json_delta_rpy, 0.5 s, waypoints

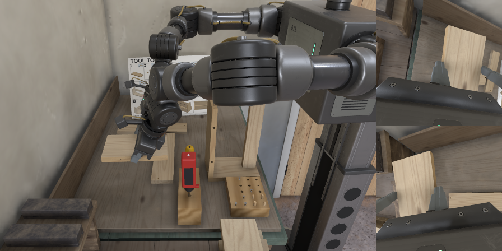R 625 -11 231, 43 21 -88, 7 -98 -21, 0. L 629 132 232, 42 -24 -88, -12 -97 21, 0. Base. Camera 555 822 741, -10 -86 -51, -99 11 1

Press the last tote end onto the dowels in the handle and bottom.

{"right": {"position": {"x": -38.9, "y": -12.6, "z": 113.6}, "rotation": {"roll": 0.6, "pitch": 0.2, "yaw": 2.0}}, "left": {"position": {"x": -43.3, "y": -18.0, "z": 113.6}, "rotation": {"roll": -0.5, "pitch": 0.2, "yaw": 1.1}}, "base": {"forward": 0.1, "left": 0.0, "turn_left": 0.0}}
